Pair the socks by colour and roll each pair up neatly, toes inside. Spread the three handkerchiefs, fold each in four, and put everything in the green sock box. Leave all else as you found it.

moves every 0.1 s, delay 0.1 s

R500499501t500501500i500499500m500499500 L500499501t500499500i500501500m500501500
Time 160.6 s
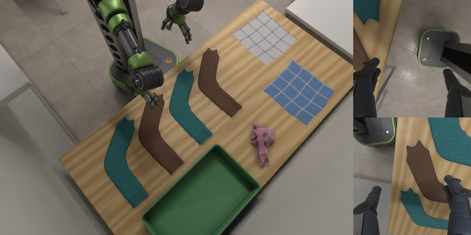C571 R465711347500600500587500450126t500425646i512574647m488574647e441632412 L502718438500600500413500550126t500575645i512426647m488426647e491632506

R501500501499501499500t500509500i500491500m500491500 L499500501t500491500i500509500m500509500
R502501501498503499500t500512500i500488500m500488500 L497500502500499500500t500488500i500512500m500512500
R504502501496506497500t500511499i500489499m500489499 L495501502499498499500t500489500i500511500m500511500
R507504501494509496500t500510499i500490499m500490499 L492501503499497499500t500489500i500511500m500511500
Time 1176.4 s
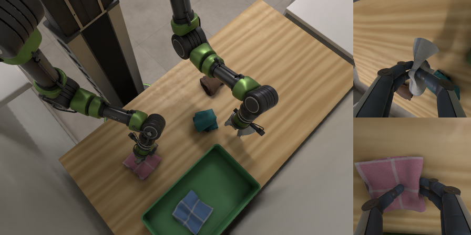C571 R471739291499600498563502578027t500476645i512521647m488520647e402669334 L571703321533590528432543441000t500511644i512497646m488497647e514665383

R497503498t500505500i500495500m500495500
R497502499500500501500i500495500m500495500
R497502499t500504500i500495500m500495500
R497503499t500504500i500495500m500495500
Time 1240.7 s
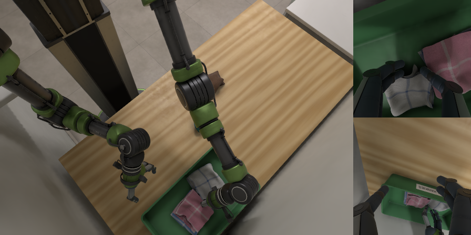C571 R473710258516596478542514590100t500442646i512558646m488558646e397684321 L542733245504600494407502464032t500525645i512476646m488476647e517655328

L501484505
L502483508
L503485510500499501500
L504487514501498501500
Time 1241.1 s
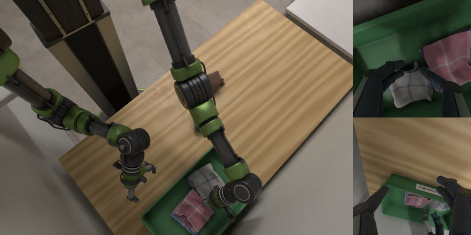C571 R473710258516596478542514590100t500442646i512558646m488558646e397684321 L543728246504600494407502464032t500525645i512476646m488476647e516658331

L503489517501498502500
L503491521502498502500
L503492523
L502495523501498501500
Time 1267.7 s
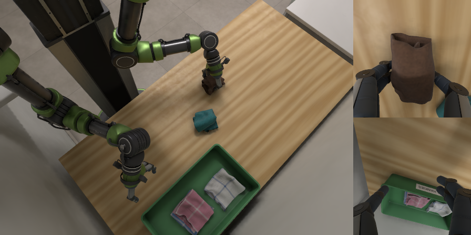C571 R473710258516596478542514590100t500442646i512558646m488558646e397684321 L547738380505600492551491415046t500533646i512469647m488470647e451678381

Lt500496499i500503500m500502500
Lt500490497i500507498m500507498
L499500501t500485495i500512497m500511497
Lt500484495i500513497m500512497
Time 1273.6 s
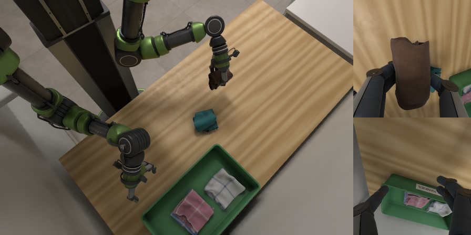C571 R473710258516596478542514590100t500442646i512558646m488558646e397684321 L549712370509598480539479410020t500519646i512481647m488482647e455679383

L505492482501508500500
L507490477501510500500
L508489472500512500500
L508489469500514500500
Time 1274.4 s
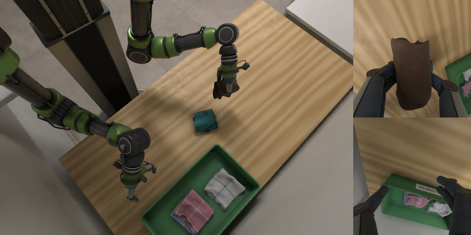C571 R473710258516596478542514590100t500442646i512558646m488558646e397684321 L554706353503598481515481403020t500519646i512481647m488483647e470683390

L500496466500514500500
L499497466500514500500
L497498465500514500500
L497497465500513500500
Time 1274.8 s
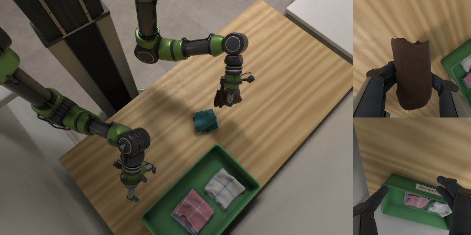C571 R473710258516596478542514590100t500442646i512558646m488558646e397684321 L554705343500598482500482402020t500519646i512481647m488483647e476684390

L496497465500513500500
L495497464500513500500
L494498464500513500500
L494499464500513500500
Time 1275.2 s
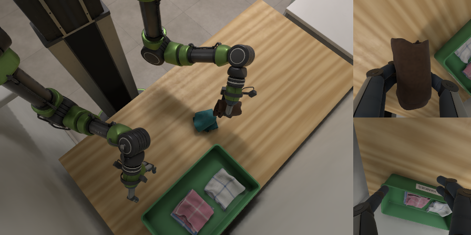C571 R473710258516596478542514590100t500442646i512558646m488558646e397684321 L553704329497598483483483403020t500519646i512481647m488483647e485684388

L493499464501514500500
L493498464501514499500
L492498464500514499500
L492498464500513500500
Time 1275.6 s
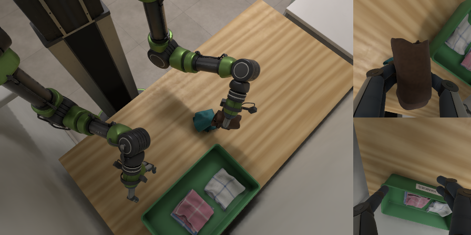C571 R473710258516596478542514590100t500442646i512558646m488558646e397684321 L550704316495599485467484407020t500519646i512481647m488483647e492684383

L492499465500513500500
L491499465500512500500
L491500464500512500500
L490501463500512500500
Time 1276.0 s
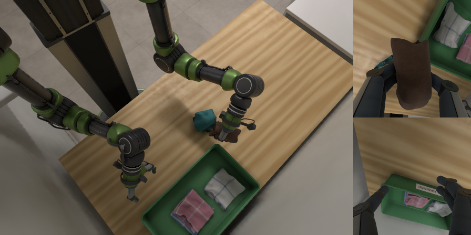C571 R473710258516596478542514590100t500442646i512558646m488558646e397684321 L548704306493599486455485412020t500519646i512481647m488483647e497683379

L490502462499512500500
L489503462499511500500
L489504462499511500500
L489504463500511500500
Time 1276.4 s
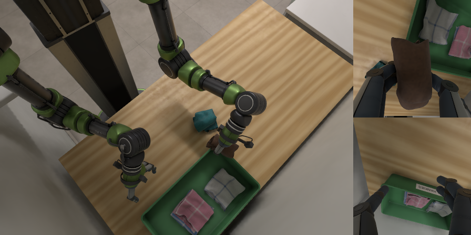C571 R473710258516596478542514590100t500442646i512558646m488558646e397684321 L545705293491599487444485419020t500519646i512481647m488483647e502681371

L489505466500511500500
L489507468500511500500
L489509473499510500500
L490511476499509500500
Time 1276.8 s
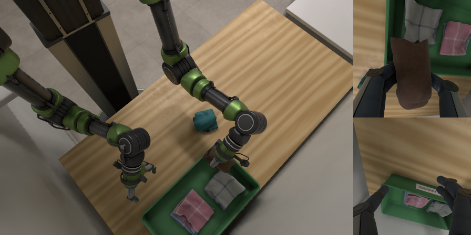C571 R473710258516596478542514590100t500442646i512558646m488558646e397684321 L541708279489599489432485428020t500519646i512481647m488483647e506678361

L491516481499507500500
L492521486500505500500
L494522490500504500500
L496519493
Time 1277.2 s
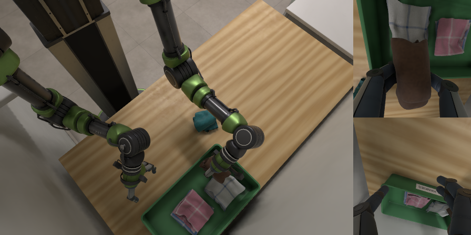C571 R473710258516596478542514590100t500442646i512558646m488558646e397684321 L538714272488599490427485434020t500519646i512481647m488483647e507676358

L497512496
hold
hold
hold
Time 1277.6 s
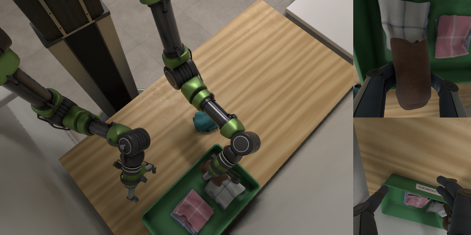C571 R473710258516596478542514590100t500442646i512558646m488558646e397684321 L537718271488599490426485435020t500519646i512481647m488483647e507676357

hold
hold
hold
hold
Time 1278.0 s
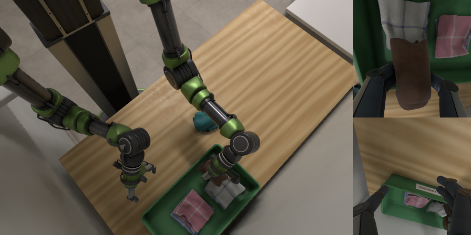C571 R473710258516596478542514590100t500442646i512558646m488558646e397684321 L537718271488599490426484435020t500519646i512481647m488483647e506676358

L500498501
hold
hold
L499499501
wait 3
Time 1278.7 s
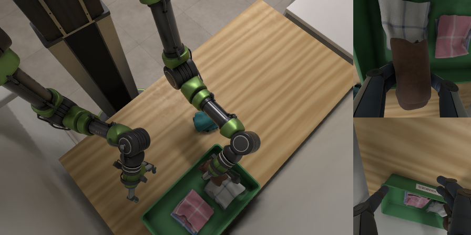C571 R473710258516596478542514590100t500442646i512558646m488558646e397684321 L537718271488599490426484435020t500519646i512481647m488483647e506676358

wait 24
L497498499
L495497497
L491495495
L489495493
L487495492
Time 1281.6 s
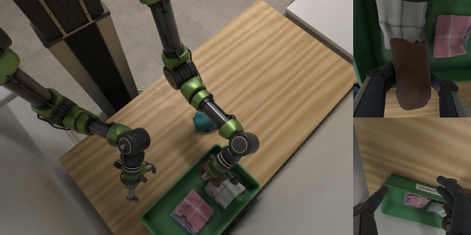C571 R473710258516596478542514590100t500442646i512558646m488558646e397684321 L535717270488599490426484435020t500519646i512481647m488483647e506676357

L487497491
L486498491499500500500
L486500492
L486503492
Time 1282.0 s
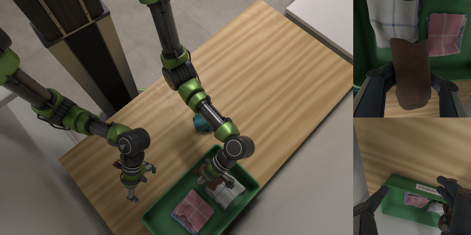C571 R473710258516596478542514590100t500442646i512558646m488558646e397684321 L531716267488599490426484435020t500519646i512481647m488483647e505676356

L486506492
L488509494
L492511496
L497514500
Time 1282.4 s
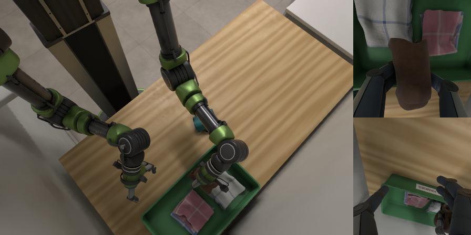C571 R473710258516596478542514590100t500442646i512558646m488558646e397684321 L526719264488599489426484435020t500519646i512481647m488483647e503676356

L502515503
L505515506
L506514507
L506513507
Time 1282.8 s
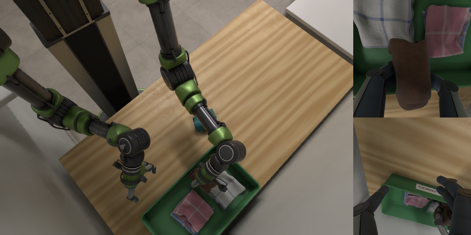C571 R473710258516596478542514590100t500442646i512558646m488558646e397684321 L527724265488599489426484435020t500519646i512481647m488483647e503677356

L507513508
L507513508
L508512509
L508512509500500499500
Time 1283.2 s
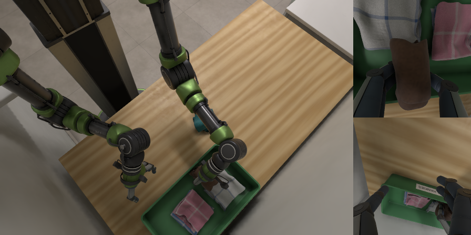C571 R473710258516596478542514590100t500442646i512558646m488558646e397684321 L530729267488599489426484435020t500519646i512481647m488483647e504677358

L508511509501500499500
L509510510
L509510510501500499500
L509509510501500498500
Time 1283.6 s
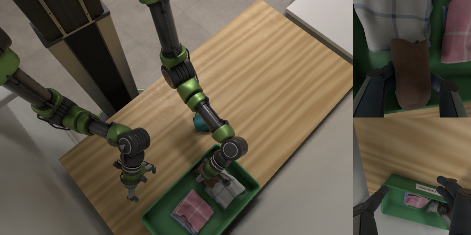C571 R473710258516596478542514590100t500442646i512558646m488558646e397684321 L533732270489599490426485435020t500519646i512481647m488483647e504677359

L508509509
L507506507501500498500
L505505506
L503502504
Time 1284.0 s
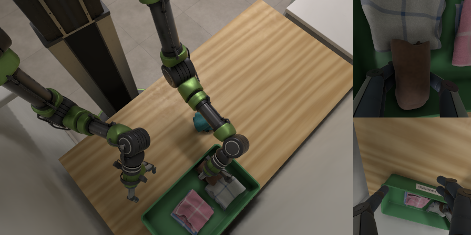C571 R473710258516596478542514590100t500442646i512558646m488558646e397684321 L536735273491599491425487435020t500519646i512481647m488483647e504677360

hold
hold
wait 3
L499499500501500500500t500509501i500491501m500491501
Lt500527502i500474502m500473502
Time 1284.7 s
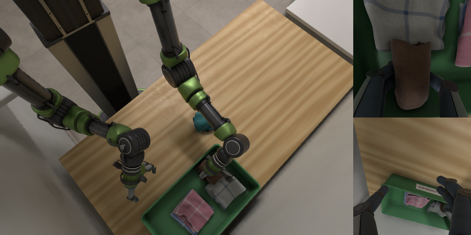C571 R473710258516596478542514590100t500442646i512558646m488558646e397684321 L537736273491599491425488435020t500519646i512481647m488482647e504678360

L499499500501500499500t500537500i500467501m500468501
Lt500530498i500470498m500469498
L499499500
L499499500501500499500i500491498
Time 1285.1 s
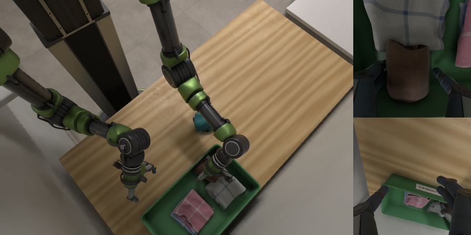C571 R473710258516596478542514590100t500442646i512558646m488558646e397684321 L536736273492599492425489435094t500557646i512446647m488446647e504677360

hold
L499499500
Lm500499500
L498499500500500499500
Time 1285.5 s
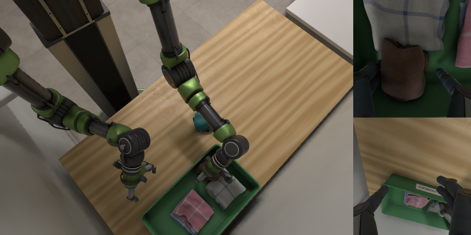C571 R473710258516596478542514590100t500442646i512558646m488558646e397684321 L536736273492599493425490434099t500559645i512442646m488442646e504677359

hold
L498499500501500499500
hold
hold
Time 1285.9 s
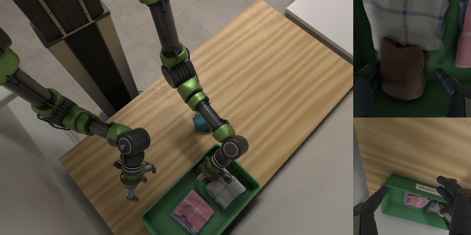C571 R473710258516596478542514590100t500442646i512558646m488558646e397684321 L536736273493600494425491434099t500559645i512442646m488442646e504677359

L499499500
L499499500501500499500
hold
L499499500
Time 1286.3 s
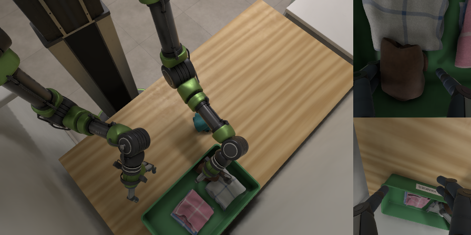C571 R473710258516596478542514590100t500442646i512558646m488558646e397684321 L536736273494600495425492434099t500559645i512442646m488442646e504677359

hold
L499499500500500499500
hold
L499499500501500499500
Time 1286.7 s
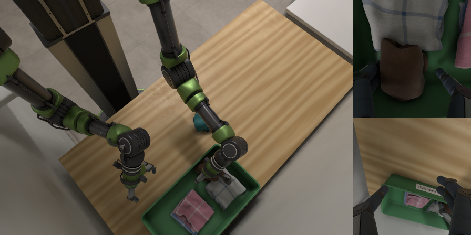C571 R473710258516596478542514590100t500442646i512558646m488558646e397684321 L536735272495600495425493434099t500559645i512442646m488442646e504677359

hold
L498499500
hold
L499499500501500499500
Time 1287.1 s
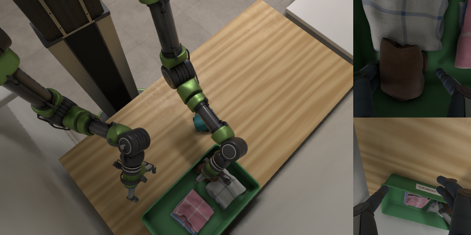C571 R473710258516596478542514590100t500442646i512558646m488558646e397684321 L535735272495600496425494434099t500559645i512442646m488442646e504677358

hold
hold
L499499501
hold
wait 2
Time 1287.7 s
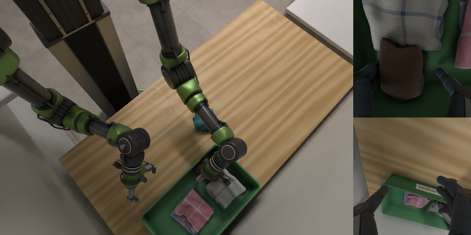C571 R473710258516596478542514590100t500442646i512558646m488558646e397684321 L535735272496600497425495434100t500559645i512442646m488442646e504677358

L501498502
L502495503500500499500
L503492504
L503490504
L502487503500500499500
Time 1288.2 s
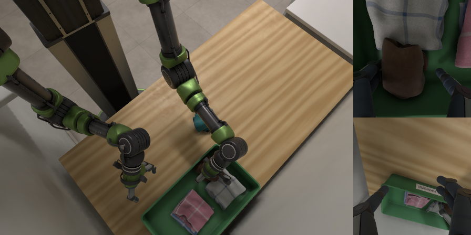C571 R473710258516596478542514590100t500442646i512558646m488558646e397684321 L536734273497600497425496434100t500559645i512442646m488442646e504677358

L501485502
L500484501
L499484501
L500483501
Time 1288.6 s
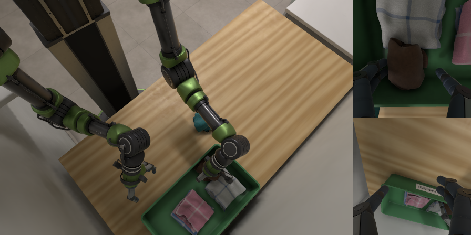C571 R473710258516596478542514590100t500442646i512558646m488558646e397684321 L537730273498600497425496434099t500559645i512442646m488442646e504677359

L500483501
L501483501
L500483502500500501500
L500483502
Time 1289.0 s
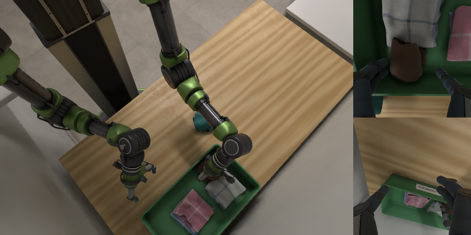C571 R473710258516596478542514590100t500442646i512558646m488558646e397684321 L537724274498600497425496434099t500559645i512442646m488442646e504677359

L500484502
L501485502
L501486502
L501488501499500501500
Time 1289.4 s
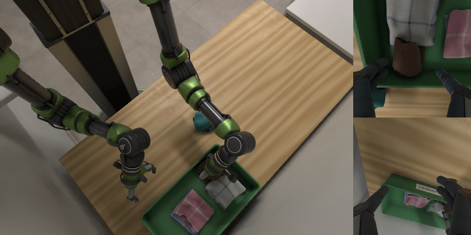C571 R473710258516596478542514590100t500442646i512558646m488558646e397684321 L537719274497600497425496434099t500559645i512442646m488442646e504677358

L500490501
hold
hold
hold
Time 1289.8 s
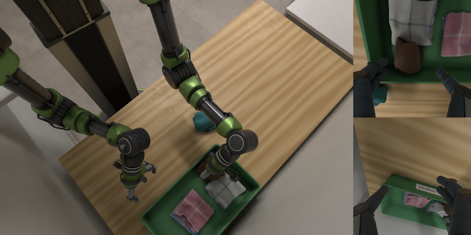C571 R473710258516596478542514590100t500442646i512558646m488558646e397684321 L538716274496600496425494434100t500559645i512442646m488442646e505677358

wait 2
Rt500498499i500501500 L500498501
Rt500490499i500509500m500509500 L502492505500499500500
R500499502500499500500t500487500i500510501m500515500 L504486510499496501500
R501498504500498501500i500510501 L507479518498493502500
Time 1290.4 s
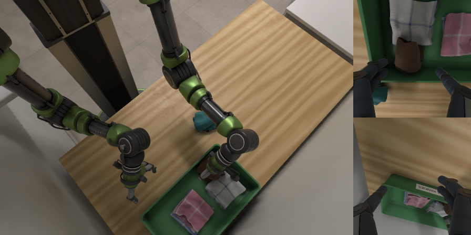C571 R473710258516596478541514590117t500433645i512566647m488567647e397684321 L538713275496600496426494433100t500559645i512442646m488442646e505677359

R502497506500497501500t500493500i500507500m500506500 L511477525497491503500
R503496508501495502500 L515479531497489503500
R505496509501493502500 L518485535497488502500
R507496512501492503500 L520491539498486502500
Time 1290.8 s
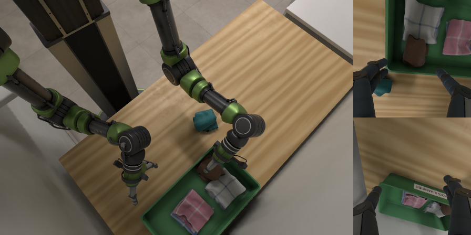C571 R474709261515597479536514592126t500426645i512573647m488573646e397684321 L543707285493599492435489425100t500559645i512442646m488442646e504679365

R509496514500491503500 L521493541498486501500
R511496517501491503500 L522494543498486501500
R513496519501491502500 L523495544499486501500
R514496520501491502500 L524496545499486501500
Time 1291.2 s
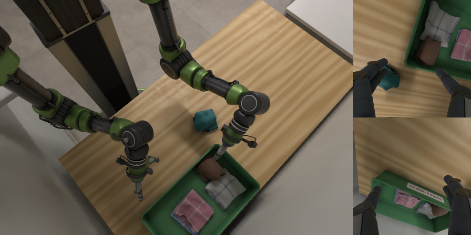C571 R478708266514597482526514596126t500426645i512573647m488573646e398684321 L551705299493599488448486416100t500559645i512442646m488442646e502681373

R515496522501491502500 L525497546499486501500
R516497523501491503500 L524497545498486501500
R516498524501491503500 L524498545498486501500
R517499525501491503500 L523499545499486501500
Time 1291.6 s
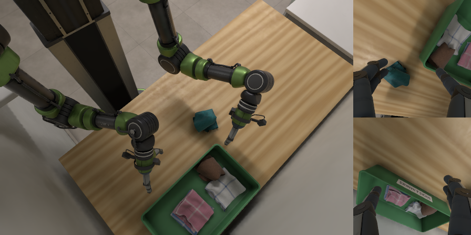C571 R483707272513598484517514598126t500426645i512573647m488573646e400684320 L559704312494599485461484409100t500559645i512442646m488442646e500682378

R519499526501490503500 L522500545500486500500
R522499528501489503500 L520501546500486500500
R524500530501489503500 L519502547500486499500
R526500532502489503500 L518502548500486500500
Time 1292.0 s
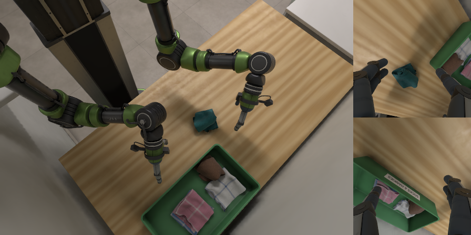C571 R490707281511598486504514599126t500426645i512573647m488573646e404684320 L567704327496598483477482404100t500559645i512442646m488442646e498683382

R527500534502489503500 L518503548501486500500
R529501535502489503500 L517504548501486500500
R530501536502489503500 L516504548501486499500
R531501536502489503500 L515504547501486499500
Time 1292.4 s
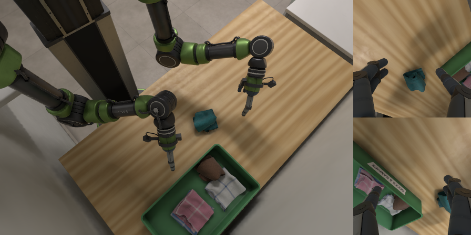C571 R501707294508599489489511599126t500426645i512573647m488573646e413683321 L574706346499598482495482402100t500559645i512442646m488442646e495683386

R532501536502489502500 L514504545501486499500
R531501536501489502500 L512504542501487500500
R531501536501489502500 L511504540500487500500
R531502535501490502500 L511504538500489500500
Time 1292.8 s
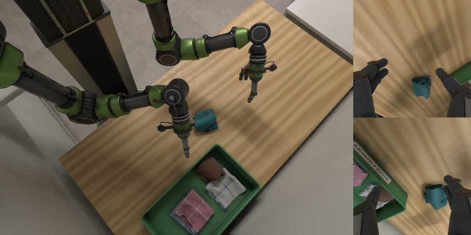C571 R512708306506599491476510597126t500426645i512573647m488573646e423680323 L579707360502598483511483402100t500559645i512442646m488442646e495684388

R531503535502491502500 L510504536500490500500
R531504535502492502500 L510505534501491500500
R532505535502493502500 L509505532501492500500
R531505534501493502500 L508505530501492499500
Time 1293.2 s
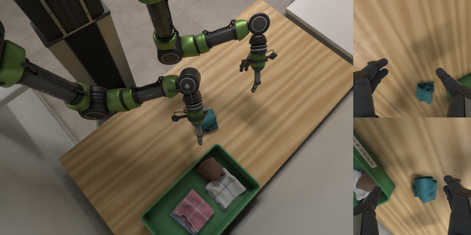C571 R522709317504600493467507594126t500426645i512573647m488573646e430678326 L583709371503598483521483404100t500559645i512442646m488442646e495684389

R529506531501494501500 L506504527500493499500
R523505526501495501500 L504504522500494499500
R518503520501496500500 L502503516500495500500
R510501512 L501501509
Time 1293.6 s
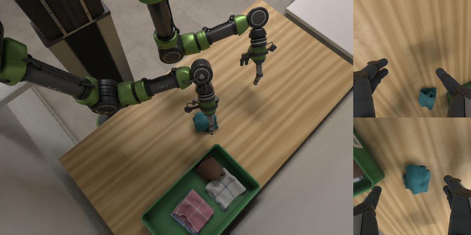C571 R532711327502600495461506592126t500426645i512573647m488573646e440673330 L585711380505598483529482406100t500559645i512442646m488442646e496683390

hold
L499499501
hold
hold
hold
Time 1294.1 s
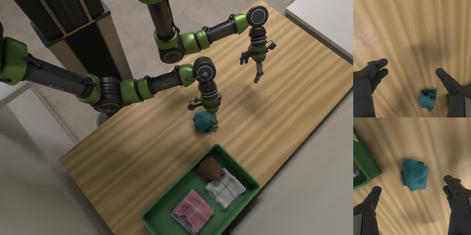C571 R534712329502600495460505591126t500426645i512573647m488573646e442672331 L586711381505598483531483406100t500559645i512442646m488442646e496683391

hold
L498499500
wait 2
R500504501
R500510502
R501518503499501500500
R502523503
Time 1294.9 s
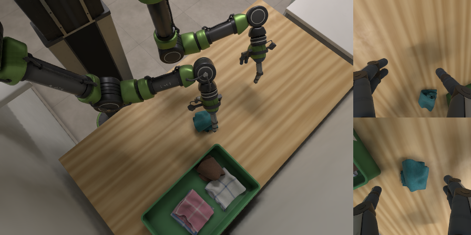C571 R535714329502600495460505591126t500426645i512573647m488573646e442672331 L586711381505598483531483406100t500559645i512442646m488442646e496683391

R502527502499502500500
R502529502499502499500
R501531501
R500531501499501499500
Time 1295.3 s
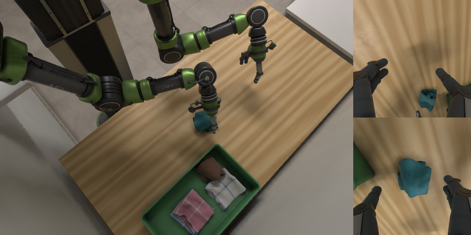C571 R536723330502600494462507592126t500426645i512573647m488573646e443671332 L586711381505598483531483406100t500559645i512442646m488442646e496683391

R500530500
R499528500499500499500
R499523500
R499518500
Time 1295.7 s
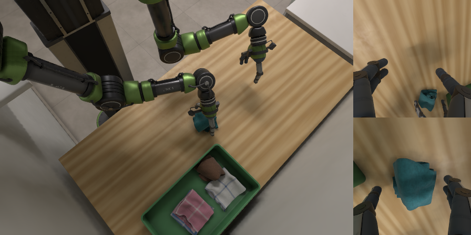C571 R536734330503600492462508592126t500426645i512573647m488573646e444671332 L586711381505598483531483406100t500559645i512442646m488442646e496683391

R499510500
hold
hold
hold
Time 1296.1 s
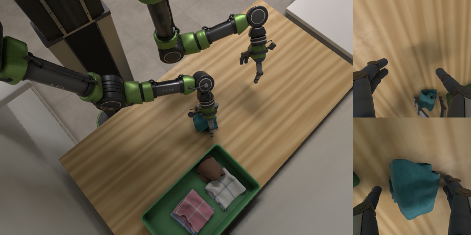C571 R536737330503600492462508592126t500426645i512573647m488573646e444670332 L586711381505598483531483406100t500559645i512442646m488442646e496683391

R499500500499500500500t500509500i500492500m500491500
Rt500513500i500488500m500488500
R499500500499500499500t500512500i500489500m500489500
R499499500499500499500t500511500i500490500m500489500
Rt500512500i500490500m500489500
